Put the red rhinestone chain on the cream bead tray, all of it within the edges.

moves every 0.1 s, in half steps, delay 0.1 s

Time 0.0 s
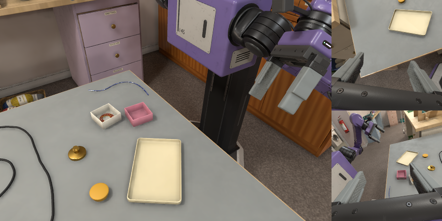C541 R450543421569529434429511431094e445528535 L548570336453578458487541590094e625592370

hold
L493502501
L482504501503496500491
L459506501506492500500
L433510503508488500491
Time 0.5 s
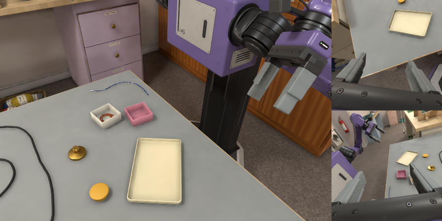C541 R450543421569529434429511431094e445528535 L545570336454579458485540591085e624591367

L409514507511482500500
L394518513514478500491
L386522520517476500500
L385524527518476502491
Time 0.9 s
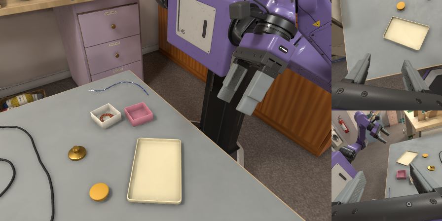C541 R450543421569529434429511431094e445528535 L527573338460582460474532591067e616579354

L389526537517478503500
L392528546516478502492
L396530556516478502500
L400532566516478502491
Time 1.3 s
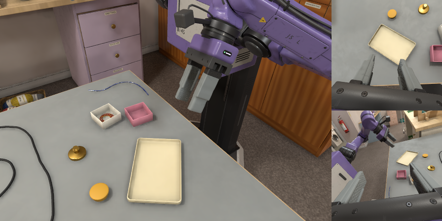C541 R450543421569529434429511431094e445528535 L507579346466586463460523589050e602560344

L404534573517478503500
L406534576517478503491
L408538574517478503500e381446489
L407540573518478502500e376462495
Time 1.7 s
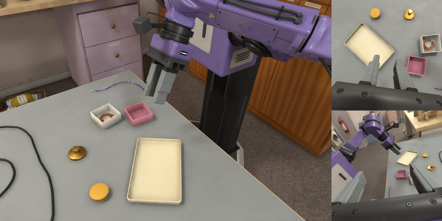C541 R450543421569529434429511431094e445528535 L490585359470590467448514584032e582546341

L407546570518478502500
L405548566517478503500
L411550560516480502500
L415548551514482503500
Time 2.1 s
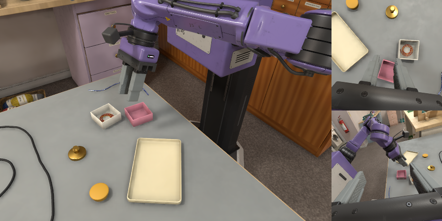C541 R450543421569529434429511431094e446528535 L471595372475593473435505576032e559542342

L433540540511486503500
L451530527508490503500
L473516515
L489506505504498502500
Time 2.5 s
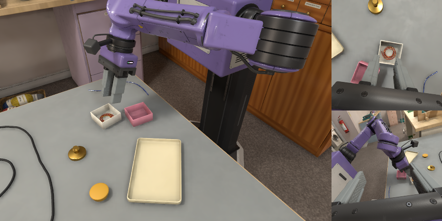C541 R450543421569529434429511431094e445528535 L463600376476594475430501572032e547544344

L496500501
hold
hold
L500502500
L497510497
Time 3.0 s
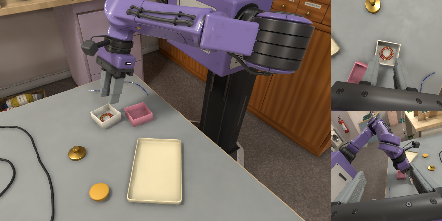C541 R450543421569529434429511431094e445528535 L463600377476594477430500572032e547544344

L493520493
L490532490
L489538491
L492540494
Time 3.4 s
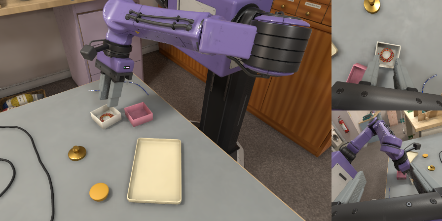C541 R450543421569529434429511431094e445528535 L462604375476594477430500572032e546546344

L497540497
L500538500
L500534500
L500526500
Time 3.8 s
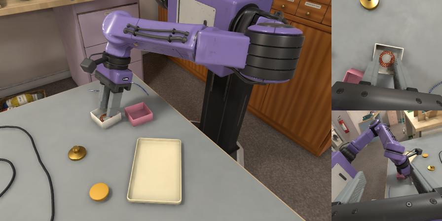C541 R450543421569529434429511431094e445528535 L461612375476594477430500572032e545549343

L500520500500500500468
L500512500
L501508501
hold
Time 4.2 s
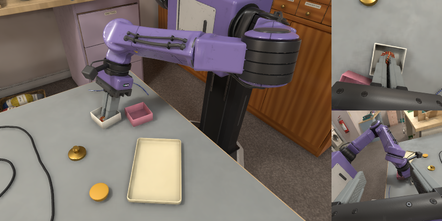C541 R450543421569529434429511431094e445528535 L461614375475594476430500572003e544550343

hold
hold
L501498499
L501484499
L499462499
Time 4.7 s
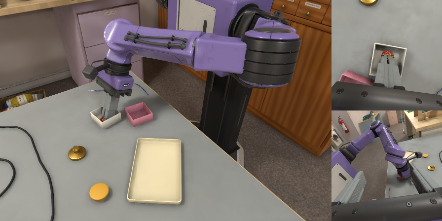C541 R450543421569529434429511431094e445528535 L461614375475594476430500572003e545550343

L497440497
L497418497
L496410496
L496422496
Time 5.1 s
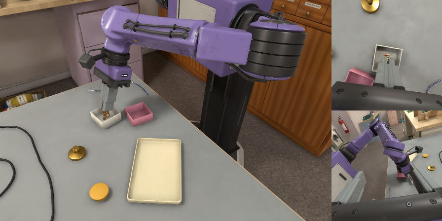C541 R450543421569529434429511431094e445528535 L460603374475594477430500572003e546544344

L496446498
L497472500
L500488500
hold
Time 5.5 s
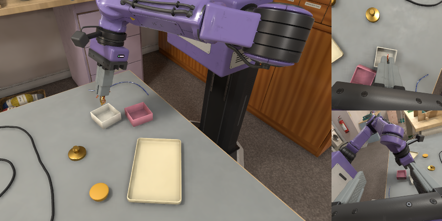C541 R450543421569529434429511431094e445528535 L460593374476594477430500572003e546541346

hold
hold
hold
hold
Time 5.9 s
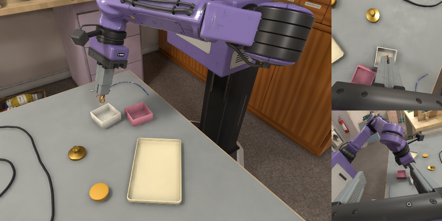C541 R450543421569529434429511431094e445528535 L460593374476594476430500572003e547541346

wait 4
L504500493
L512500483
L525500465
L538502450
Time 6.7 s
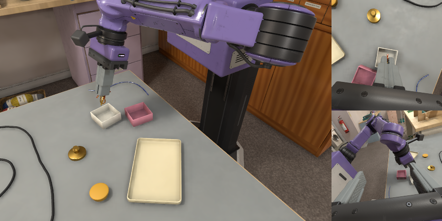C541 R450543421569529434429511431094e445528535 L461593372476594476430500572003e549542344

L552502430501500499500
L563502415
L570502405
L573502403500500497500
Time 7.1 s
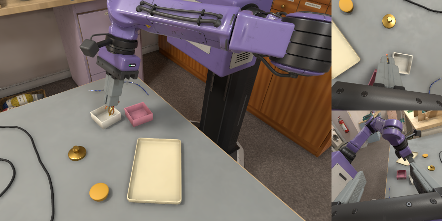C541 R450543421569529434429511431094e445528535 L471594359476594477430499572003e564545340

L571502401
L573502403502500496500
L570506405
L565512412
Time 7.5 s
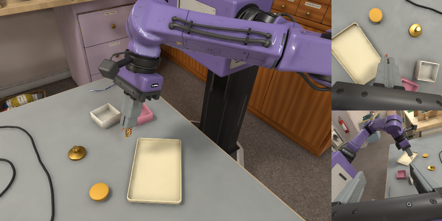C541 R450543421569529434429511431094e445528535 L484594341477595478431500572003e581551339

L552528430
L539546454
L526562481501498499500
L520568503
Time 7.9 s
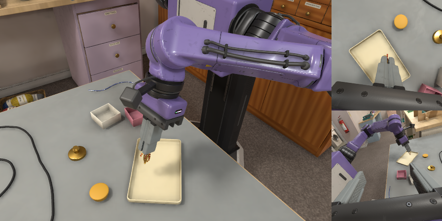C541 R450543421569529434429511431094e445528535 L493600329478595478430500572003e589557340

L518560516501500499500
L519550520
L518536519
L514526514
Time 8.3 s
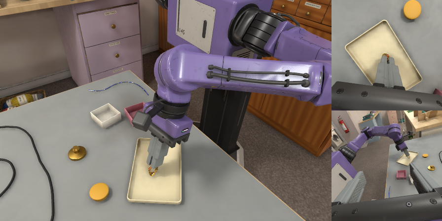C541 R450543421569529434429511431094e445528535 L497611332478595479430500572003e593560340

L508514509
hold
hold
hold
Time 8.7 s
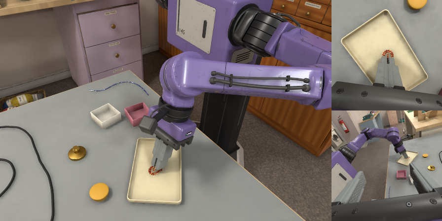C541 R450543421569529434429511431094e445528535 L498613333478595479430500572003e594561341

L500500500500500500527
hold
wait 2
L500494500
L500486500
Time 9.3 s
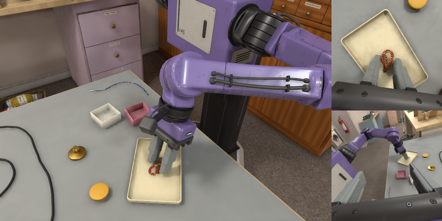C541 R450543421569529434429511431094e445528535 L498613333478595479430500572030e594561341

L501468501
L506448506
L512428516
L522414526
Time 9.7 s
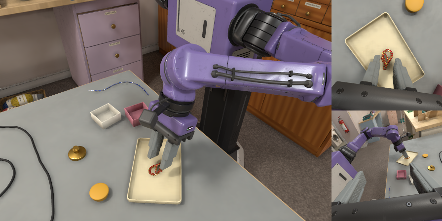C541 R450543421569529434429511431094e445528535 L499605334478595479430500572030e594560341

L529414533
L533422535
L528438529
L519458520
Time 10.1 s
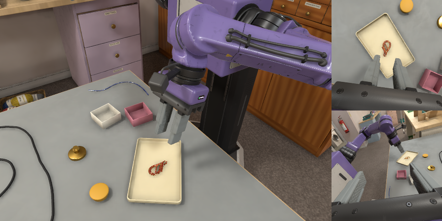C541 R450543421569529434429511431094e445528535 L503592339478595479430500572030e597559342

L511476512
hold
hold
hold
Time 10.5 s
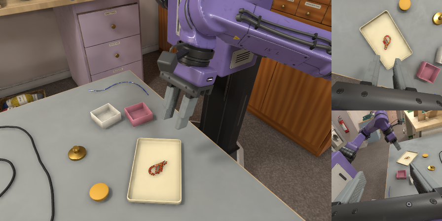C541 R450543421569529434429511431094e445528535 L505587341478595479430500572030e598558343

hold
hold
hold
hold
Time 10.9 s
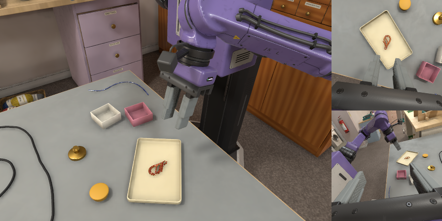C541 R450543421569529434429511431094e445528535 L505587341478595479430500572030e597558342

hold
hold
hold
hold
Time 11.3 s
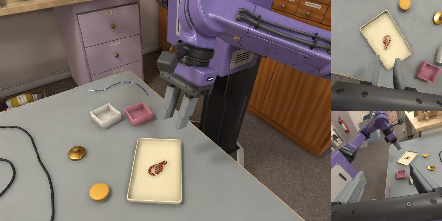C541 R450543421569529434429511431094e445528535 L505587341478595479430500572030e597558342

done
